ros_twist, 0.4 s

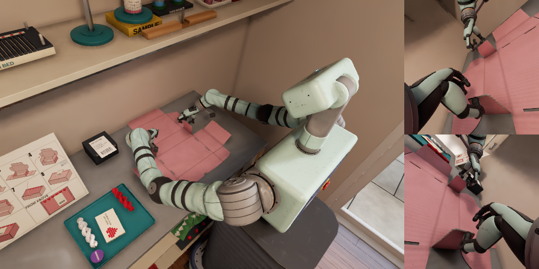R 600 -101 72, 10 16 -98, 48 86 18, 19, tips 15 20 88, 13 65 92, 5 37 62. L 599 104 72, 10 -16 -98, -50 85 -19, 19, tips 15 -20 88, 13 -65 91, 5 -37 63. Base. Camera -76 563 1017, 44 -52 -73, -69 -72 10

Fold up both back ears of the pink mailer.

right_twist: {linear: {x: 0.004, y: 0.108, z: -0.066}, angular: {x: 0.40, y: -0.22, z: 0.00}}
right_gripper: {position: 0.026}
right_thumb: {thumb_x: 0.001, thumb_y: -0.007, thumb_z: 0.002}
right_index: {index_x: 0.000, index_y: 0.000, index_z: 0.000}
right_middle: {middle_x: 0.000, middle_y: 0.000, middle_z: 0.000}
left_twist: {linear: {x: 0.004, y: -0.108, z: -0.065}, angular: {x: -0.37, y: -0.21, z: -0.01}}
left_gripper: {position: 0.026}
left_thumb: {thumb_x: -0.003, thumb_y: 0.009, thumb_z: 0.004}
left_index: {index_x: 0.000, index_y: 0.000, index_z: 0.000}
left_middle: {middle_x: 0.000, middle_y: 0.000, middle_z: 0.000}
cmd_vel: {linear: {x: 0.000, y: 0.000}, angular: {z: 0.000}}
